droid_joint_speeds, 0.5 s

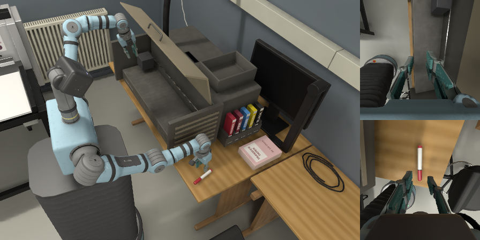R joints 58 -8 37 -2 -88 -14, 570 -133 847, 13 5 -99, 34 -94 0, 36. L joints -12 133 84 125 -69 -84, 397 504 1163, 22 17 -96, 96 12 24, 30. Torso joints 339. Camera 75 -864 2112, 29 62 -73, 92 -38 5

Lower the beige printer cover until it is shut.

[0.00, 0.00, -0.01, 0.00, 0.00, 0.00, 0.70, 0.00, 0.00, 0.00, 0.00, 0.00, 0.00, 0.75, 0.087]
